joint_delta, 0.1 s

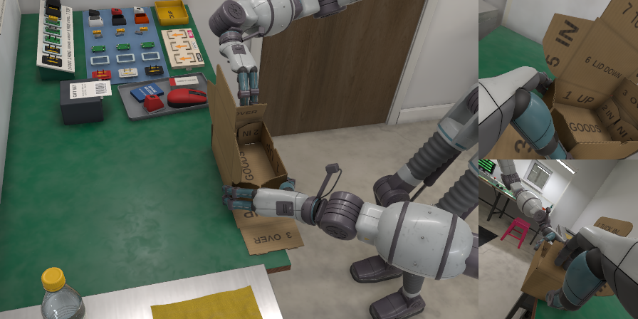R joints 48 47 -32 101 108 -65 -64, 623 -146 915, 2 45 -89, 7 89 45, 54, tips 22 20 153, 30 94 154, 6 95 155. L joints 40 50 -46 106 66 -16 52, 653 91 835, 4 -88 -47, -100 -4 -1, 119, tips 21 21 147, 30 -140 146, 7 -138 150. Torso joints 492. Base. Camera 980 914 1731, -23 -70 -68, -96 26 6

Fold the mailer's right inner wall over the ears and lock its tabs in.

R569476435500422482570502t500501500i500502500m500502500 L502500498498504496501500t498489503i500505502m498514502
